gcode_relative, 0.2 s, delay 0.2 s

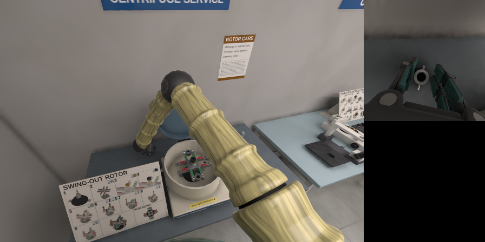R 876 -16 37, 52 -22 -82, -40 -92 -1, 43. Base. Camera 133 -25 855, 75 -23 -62, -29 -96 0

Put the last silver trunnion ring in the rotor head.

G91 G1 X-3.7 Y1.1 Z6.9 A0.0 B0.0 C0.0 S22.2
